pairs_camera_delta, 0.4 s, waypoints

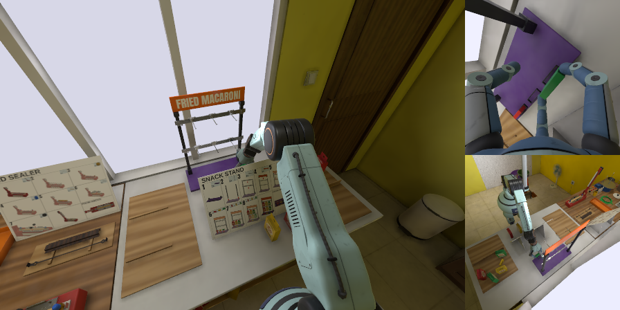R 48 49 997, -22 41 89, 37 88 -31, 71, tips 0 -49 147, 36 19 147, -36 20 147. Base. Camera 1578, 0 -75 -66

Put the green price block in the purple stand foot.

position x=-25 y=+21 z=+22 rotation rx=-2.2 ry=+0.1 rz=+3.3 grip=-14 thumb thumb_x=+0 thumb_y=+1 thumb_z=+0 index index_x=-5 index_y=-1 index_z=-1 middle middle_x=+5 middle_y=-1 middle_z=-1 | base forward=+0 left=+0 turn_left=+0.0
